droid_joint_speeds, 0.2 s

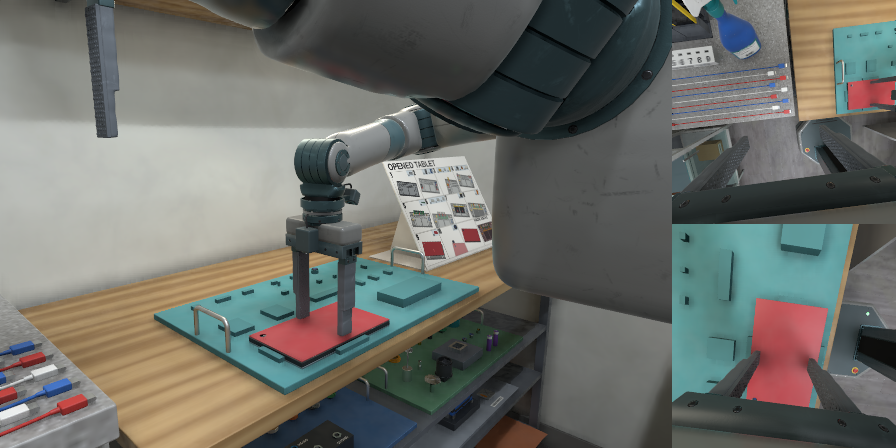R joints 83 22 -100 119 78 -82 11, 459 -34 40, 0 0 -100, -100 3 0, 86. L joints 123 67 -95 122 -65 104 -122, 439 367 349, 0 0 -100, 0 -100 0, 128. Torso joints 695. Base. Camera -35 497 345, 65 -74 -20, -75 -66 0

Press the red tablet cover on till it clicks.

[-0.01, 0.00, 0.00, -0.01, 0.01, 0.01, -0.01, 0.33, 0.00, 0.00, 0.00, 0.00, 0.00, 0.00, 0.00, 0.00, 0.000, 0.000, 0.000, 0.00]
